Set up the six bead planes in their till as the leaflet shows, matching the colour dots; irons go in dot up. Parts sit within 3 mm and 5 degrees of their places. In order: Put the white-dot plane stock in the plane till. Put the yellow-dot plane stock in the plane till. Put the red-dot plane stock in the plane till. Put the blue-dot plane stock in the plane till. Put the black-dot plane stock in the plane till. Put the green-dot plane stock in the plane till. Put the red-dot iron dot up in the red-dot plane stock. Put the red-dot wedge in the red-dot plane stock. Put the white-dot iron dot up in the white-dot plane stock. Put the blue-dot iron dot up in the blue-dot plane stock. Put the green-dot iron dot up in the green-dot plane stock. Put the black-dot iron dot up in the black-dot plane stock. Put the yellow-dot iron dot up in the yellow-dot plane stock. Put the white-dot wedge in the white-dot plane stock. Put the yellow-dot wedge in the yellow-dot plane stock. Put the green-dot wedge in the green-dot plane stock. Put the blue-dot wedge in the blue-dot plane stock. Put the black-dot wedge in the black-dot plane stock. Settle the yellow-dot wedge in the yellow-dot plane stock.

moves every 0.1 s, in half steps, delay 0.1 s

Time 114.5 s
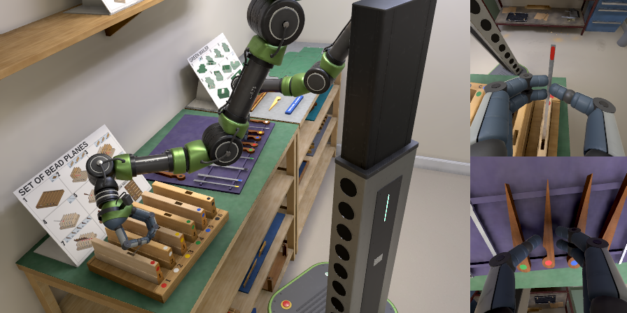C534 R491735634501600503533497594022t500480646i512519647m488519647e569656608 L431693447572563471458506409000t500509628i512492631m488492630e481658506

R503504499 L505502502
R503500499 L504504502
L501504498
L501504498t500494496i500506496m500505498
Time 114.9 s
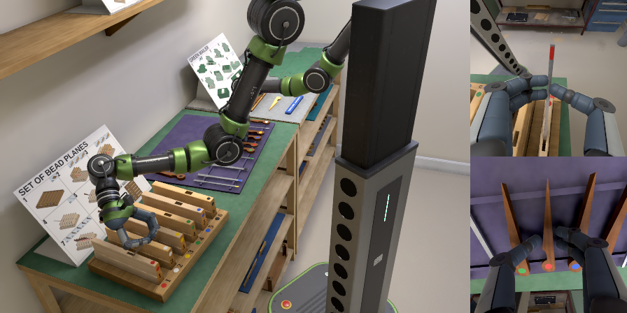C534 R491736634501600503533497594022t500480646i512519647m488519647e569656608 L431694447572563471458506409000t500509628i512492631m488492630e481658506

hold
hold
hold
Rt500505500i500496500m500496500 L496510505
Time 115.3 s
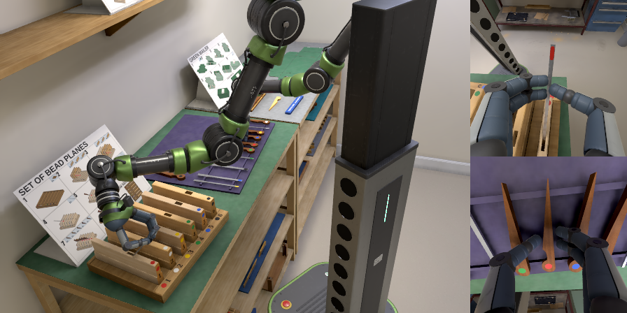C534 R491736634501600503533497594022t500480646i512519647m488519647e569656608 L431694447572563471458506409000t500509627i512492631m488492631e480658506

Ri500495500m500495500 L486522507
Rt500506500i500495500m500495500 L476534514
Rt500506500i500495500m500495500 L471540516
Rt500501500i500499500m500499500 L467546520499500502500
